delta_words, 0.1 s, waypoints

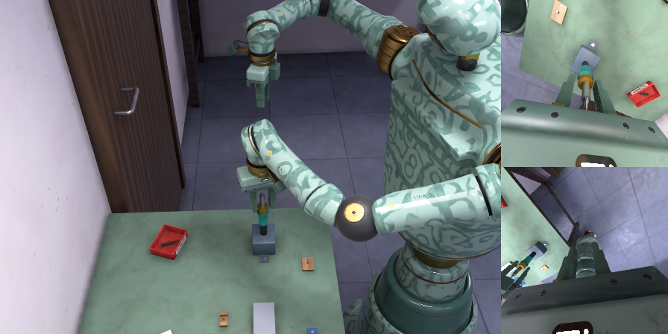R 0 853 1226, -1 100 1, 33 -1 94, 26. L -7 979 955, 0 100 0, -96 0 -26, 34. Base. Camera 1932, -3 67 75, 100 4 0

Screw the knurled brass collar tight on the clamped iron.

R tipaway 0 L right 0 ccw 6 B500500500
